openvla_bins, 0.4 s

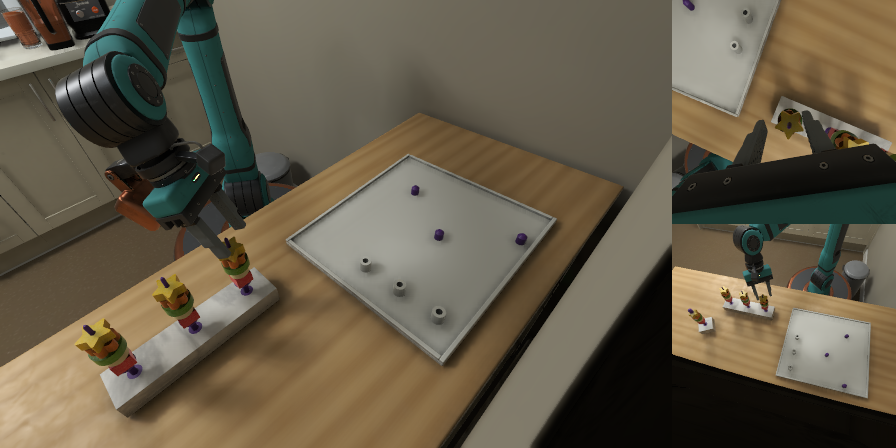R -162 18 529, 39 70 60, -19 69 -69, 50. Camera 540, -6 -72 -70

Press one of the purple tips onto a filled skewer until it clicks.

189 111 142 128 128 128 108
